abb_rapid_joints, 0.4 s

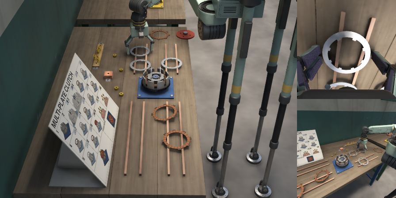R joints 81 106 -83 132 -73 85 -47, 565 -75 15, 0 0 -100, -99 -15 0, 108. Torso joints 583. Base. Camera 490 1706 1052, 2 -80 -60, -100 -1 -1
MoveAbsJ [80.6,106.2,-82.8,132.0,-73.2,84.7,-47.2], vmax, fine, tool0;
g_MoveTo 107.9;
Set_torso [582.7];
Set_base [0.0,0.0,0.0];

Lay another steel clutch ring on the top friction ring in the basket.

MoveAbsJ [80.9,106.2,-82.6,132.4,-73.5,84.4,-47.1], vmax, fine, tool0;
g_MoveTo 90.9;
Set_base [-0.2,0.2,0.0];
